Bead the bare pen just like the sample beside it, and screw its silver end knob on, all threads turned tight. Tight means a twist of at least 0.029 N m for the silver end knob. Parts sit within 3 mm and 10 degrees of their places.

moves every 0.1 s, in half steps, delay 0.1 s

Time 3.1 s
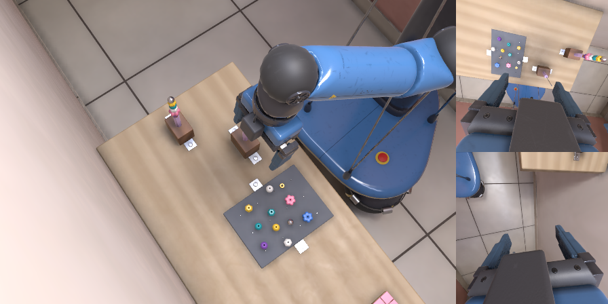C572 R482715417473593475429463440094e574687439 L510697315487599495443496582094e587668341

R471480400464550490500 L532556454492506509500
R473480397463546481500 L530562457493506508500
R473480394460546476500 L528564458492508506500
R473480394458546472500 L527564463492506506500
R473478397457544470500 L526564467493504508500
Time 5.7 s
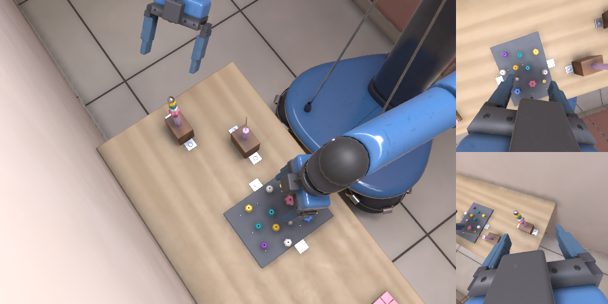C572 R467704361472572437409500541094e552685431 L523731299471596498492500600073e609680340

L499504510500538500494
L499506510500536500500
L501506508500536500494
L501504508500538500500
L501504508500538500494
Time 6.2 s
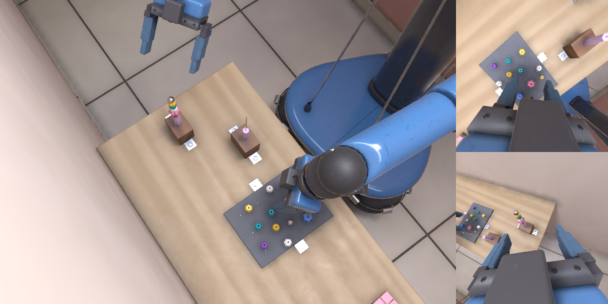C572 R467704361472572437409500541094e552685431 L523733301472596508529500596054e608679338

L501504508500536500500
L501504508500536500494
L501504508500536500500
L502506510500538500493
L501504508500538500500
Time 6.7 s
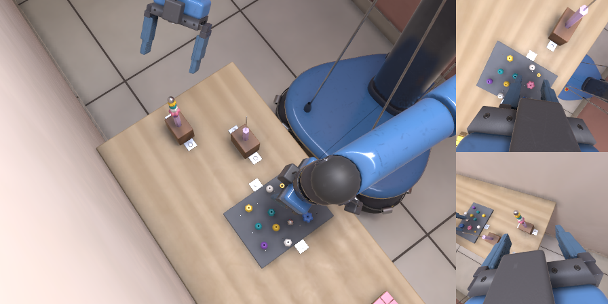C572 R467704361472572437409500541094e552685431 L523734304477596518561500579042e605677336

L501504508500536500494
L502504507501536498500
L502504507500538500494
L502504507500536500500
L501506508500534500497
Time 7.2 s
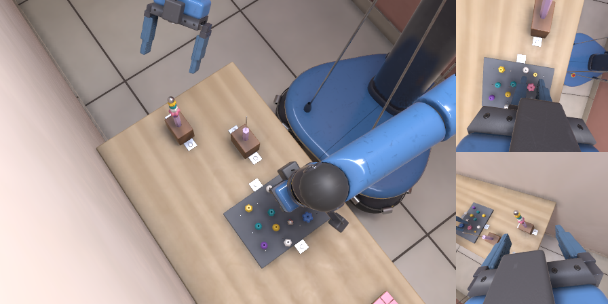C572 R467704361472572437409500541094e552685431 L524736306485596525585500552023e600674333

L500514516500528500500
L499522523500520500500
L497522521500510500500
L498520517
L499514510
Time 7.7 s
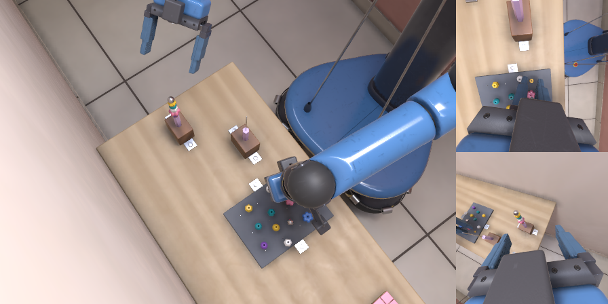C572 R467704361472572437409500541094e552685431 L523740310491596528595500531020e597673333

L499508504
hold
hold
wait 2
L502500501
hold
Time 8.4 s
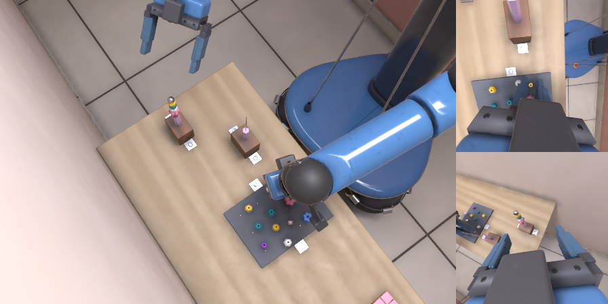C572 R467704361472572437409500541094e552685431 L523742312491596528595500532020e597673334

hold
hold
L500512500
L500524503
L500522503
L500516500
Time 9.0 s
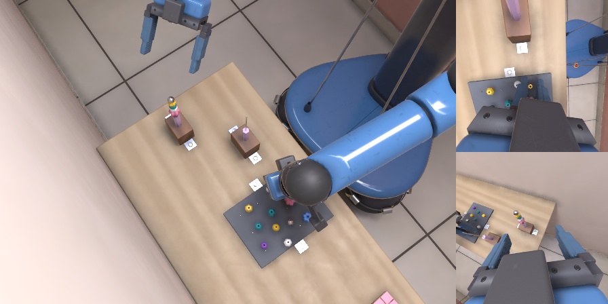C572 R467704361472572437409500541094e552685431 L523745312491595528595500532020e597673334

L500510500
L500506500
hold
hold
L502502501500500500480
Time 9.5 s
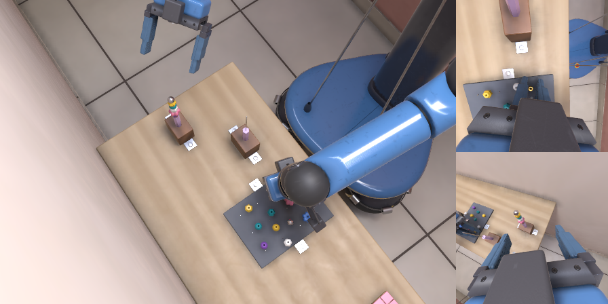C572 R467704361472572437409500541094e552685431 L523748312491596528595500532020e596672333

hold
hold
hold
hold
hold
hold
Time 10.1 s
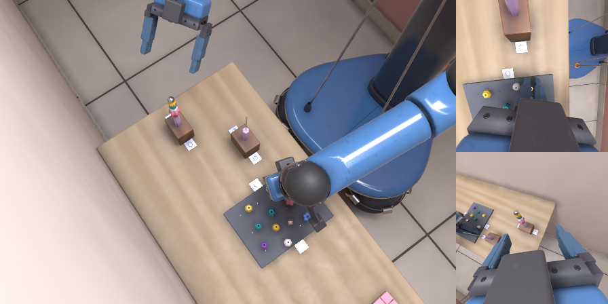C572 R467704361472572437409500541094e552685431 L523748312491596528595500532009e596672333

hold
L500476500
L499454502
R500498500 L495450506500488500500
L491458511500476500500
L489466512500470500500
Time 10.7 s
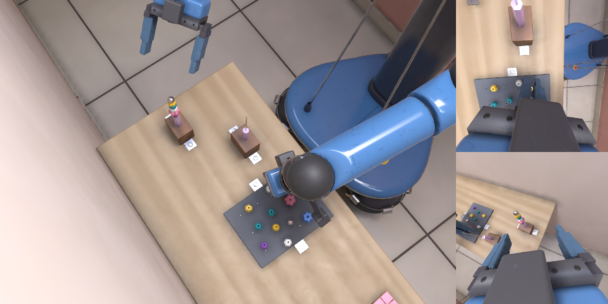C572 R467704361472572437409500541094e552685431 L522739313489596527593500538009e598674335

L487470512500466500500
L485472511500464500500
L485474511500464500500
L487474512502464501500
L487474512502464501500
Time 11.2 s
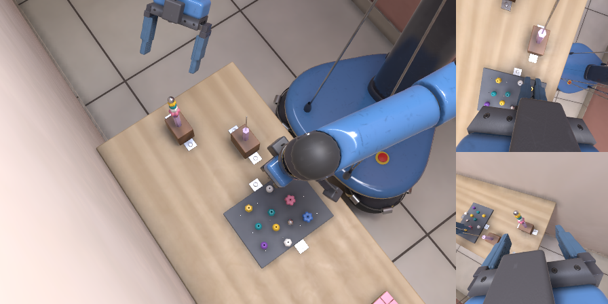C572 R467704361472572437409500541094e552685431 L518731316480596522575500566009e601676338

L487474512500466500500
L485472511500466500500
L487472512500464500500
L487474512500464500500
L487474512500466500500
